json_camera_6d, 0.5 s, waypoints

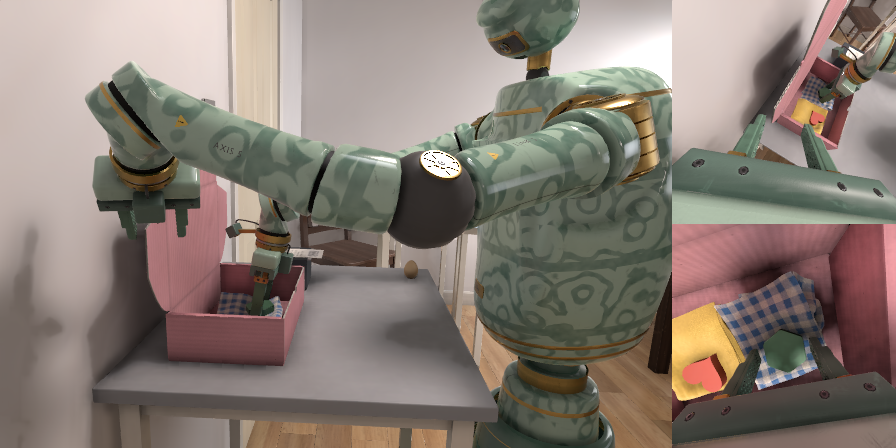R -151 160 931, -20 96 19, 6 -19 98, 68. L -238 5 619, -22 55 81, 95 -4 29, 50. Base. Camera 369, 2 -98 -20
{"right": {"position": [-0.151, 0.160, 0.931], "rotation": [-0.977, -0.211, 0.015, 0.055, -0.187, 0.981], "gripper": 0.068}, "left": {"position": [-0.238, 0.005, 0.619], "rotation": [-0.195, -0.835, 0.514, 0.955, -0.042, 0.294], "gripper": 0.050}, "base": [0.000, 0.000, 0.000]}

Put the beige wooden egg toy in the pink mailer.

{"right": {"position": [-0.148, 0.109, 0.924], "rotation": [-0.978, -0.209, 0.006, 0.046, -0.187, 0.981], "gripper": 0.068}, "left": {"position": [-0.238, 0.005, 0.619], "rotation": [-0.195, -0.835, 0.514, 0.955, -0.042, 0.294], "gripper": 0.050}, "base": [0.000, 0.000, 0.000]}
